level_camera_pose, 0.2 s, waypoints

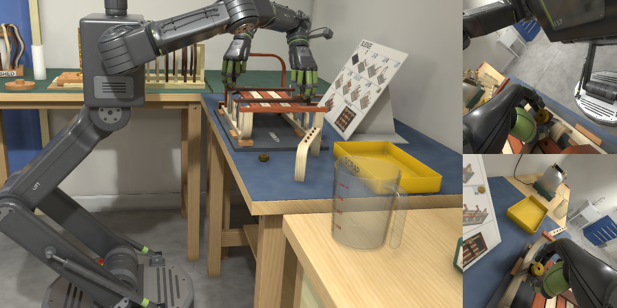R 232 291 1427, -1 100 0, 18 0 -98, 32, tips 15 23 124, 24 70 125, 6 71 125, -10 41 66, -21 39 60. L 10 290 1559, 1 100 0, 32 0 95, 32, tips 14 -23 124, 24 -70 125, 6 -71 125, -10 -40 66, -21 -39 59. Base. Camera 1264, 1 33 95, 100 -4 0
R558573607499600500518500402032t500500500i500500500m500500500r500500500l500500500 L502572640501600500532500595032t500500500i500500500m500500500r500500500l500500500 B500500500

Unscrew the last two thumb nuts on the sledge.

Ri500499500m500499500r500500499l499500500 L503572640t500499500m500501500
